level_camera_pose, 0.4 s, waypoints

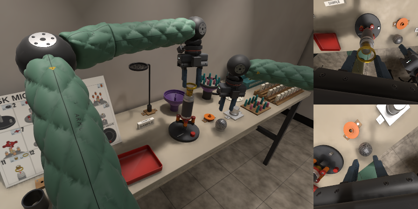R 341 462 716, 0 100 0, 100 0 6, 38. L 153 328 684, 5 98 -20, 97 0 24, 48. Camera 587, 2 54 84, 100 -4 0
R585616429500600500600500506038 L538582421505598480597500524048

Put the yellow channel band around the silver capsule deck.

L538583421505598480597500524038
